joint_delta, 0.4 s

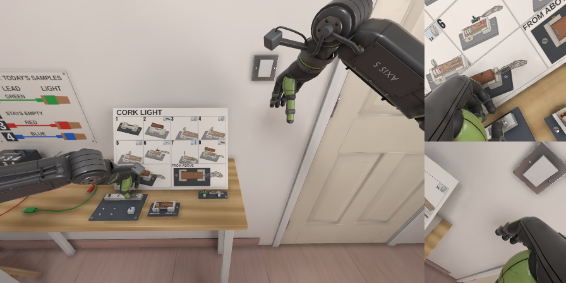R joints 111 38 -70 83 -104 98 -138, 550 -203 1109, 0 0 -100, 100 0 0, 96, tips 15 -12 123, 21 106 124, 4 106 125, -13 107 122, -28 104 102. L joints 109 60 -114 114 63 -58 64, 509 255 837, -1 -2 -100, -100 0 1, 5, tips 17 -32 107, 18 -62 108, 7 -43 74, -10 -41 65, -21 -40 59. Torso joints 282. Base. Camera 112 -1 1274, 86 -2 -52, -2 -100 0

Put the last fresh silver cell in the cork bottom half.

R500500500501500500500500t500500500 L494501499498492505502501t500500500i500500500m499499501r500501500l500501501
